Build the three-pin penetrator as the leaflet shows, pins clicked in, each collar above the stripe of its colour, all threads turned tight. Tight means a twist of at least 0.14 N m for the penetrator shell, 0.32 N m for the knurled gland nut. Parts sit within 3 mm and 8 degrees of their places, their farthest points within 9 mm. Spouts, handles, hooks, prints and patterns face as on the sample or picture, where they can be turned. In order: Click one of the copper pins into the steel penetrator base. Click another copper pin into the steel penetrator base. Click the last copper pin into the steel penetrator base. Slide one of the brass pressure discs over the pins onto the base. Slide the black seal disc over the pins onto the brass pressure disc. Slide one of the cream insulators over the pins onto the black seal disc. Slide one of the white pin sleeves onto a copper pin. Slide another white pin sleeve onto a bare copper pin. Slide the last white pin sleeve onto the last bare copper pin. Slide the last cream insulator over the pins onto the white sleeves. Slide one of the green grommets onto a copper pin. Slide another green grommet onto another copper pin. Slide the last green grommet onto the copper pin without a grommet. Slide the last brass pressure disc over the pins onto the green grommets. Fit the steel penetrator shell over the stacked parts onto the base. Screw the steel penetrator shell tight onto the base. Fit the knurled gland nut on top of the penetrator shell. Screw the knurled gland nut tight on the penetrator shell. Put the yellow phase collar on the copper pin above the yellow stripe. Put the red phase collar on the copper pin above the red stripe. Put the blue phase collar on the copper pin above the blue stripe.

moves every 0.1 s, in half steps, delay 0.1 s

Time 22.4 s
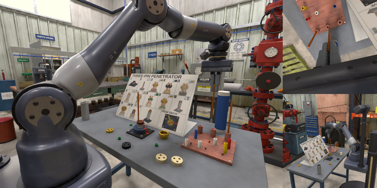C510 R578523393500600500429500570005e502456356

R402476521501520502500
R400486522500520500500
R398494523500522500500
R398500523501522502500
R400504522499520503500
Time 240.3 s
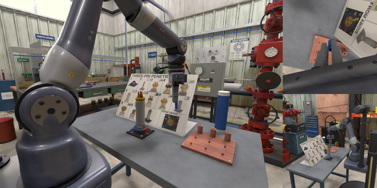C510 R537537394501600500507499600010e476439350

R411440525500470500500
R411444525500472500500
R409446526501472502500
R409454526501470502500
R413464524499472503500
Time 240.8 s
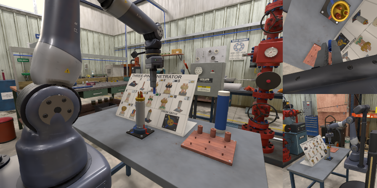C510 R510520402501600501477500597010e458432343

R429480521499478503500
R450494517501484502500
R473502509500492500500
hold
R500500500501500502500
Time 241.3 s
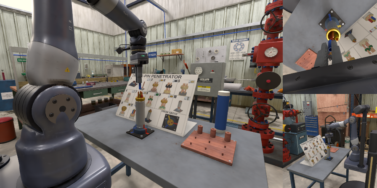C510 R496516406501600500463500593010e452431339

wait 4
R502500499
hold
hold
hold
R491506505
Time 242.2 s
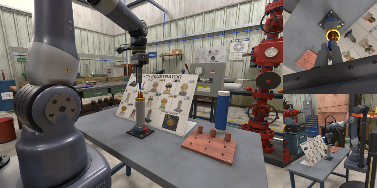C510 R496516406500600501463499593010e452431339

R484514512
R489520509
R497522502
R499530498
R499542498
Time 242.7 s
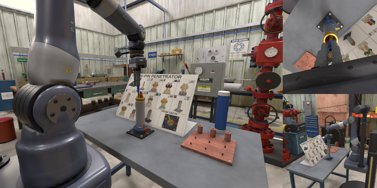C510 R494521408500600501463499593010e452431341

R500554500
R500560500
R499548498
R499528498
R500514500
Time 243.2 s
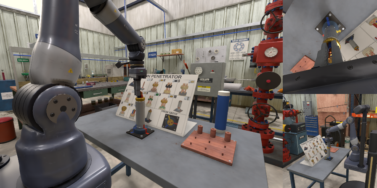C510 R494532408500600501463500593010e455432345

R500508500
hold
hold
R500504500500500500507
hold
hold
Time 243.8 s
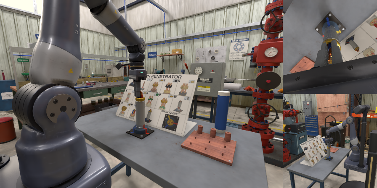C510 R494534408500600500463500593013e455433345

hold
R501492497
R501464497
R498434497
R493412488
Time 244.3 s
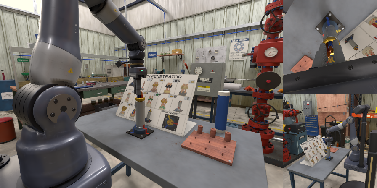C510 R494529408500600501463500593017e455432344

R488402479500500500540
R480408465500500500540
R473422456500500500540
R475446459498500501540
R483468470498500501533
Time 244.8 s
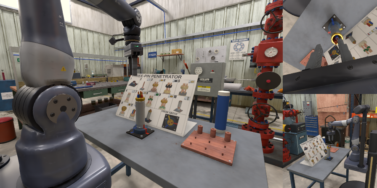C510 R489506400500600501463499593041e446430330

R491486484
hold
hold
hold
hold
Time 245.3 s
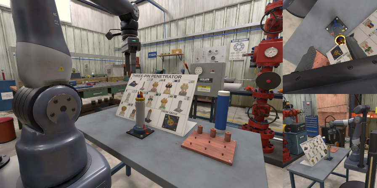C510 R487503397500600500463500593070e444430326

hold
hold
hold
hold
hold
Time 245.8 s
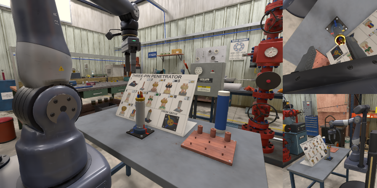C510 R487503397500600500463500593070e444430326

hold
hold
hold
hold
hold
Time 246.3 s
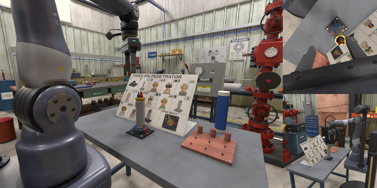C510 R487503397500600500463500593070e444430326

done
